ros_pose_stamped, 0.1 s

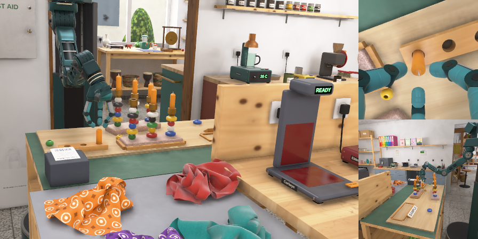R 545 304 115, 0 0 -100, -33 -94 0, 33, tips 0 -25 152, 22 12 152, -21 12 153. Base. Camera 1950 678 525, -97 -5 -26, -7 100 6
pose: {position: {x: 0.5454, y: 0.3038, z: 0.1148}, orientation: {x: 0.986, y: -0.166, z: -0.001, w: 0.001}}
gripper: {position: 0.0331}
thumb: {thumb_x: 0.0000, thumb_y: -0.0249, thumb_z: 0.1525}
index: {index_x: 0.0216, index_y: 0.0125, index_z: 0.1523}
middle: {middle_x: -0.0214, middle_y: 0.0123, middle_z: 0.1527}
base: {forward: 0.0000, left: 0.0000, turn_left: 0.000}

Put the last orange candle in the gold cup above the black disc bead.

pose: {position: {x: 0.5452, y: 0.3039, z: 0.1099}, orientation: {x: 0.986, y: -0.166, z: 0.000, w: 0.001}}
gripper: {position: 0.0336}
thumb: {thumb_x: 0.0000, thumb_y: -0.0249, thumb_z: 0.1524}
index: {index_x: 0.0215, index_y: 0.0123, index_z: 0.1523}
middle: {middle_x: -0.0214, middle_y: 0.0125, middle_z: 0.1527}
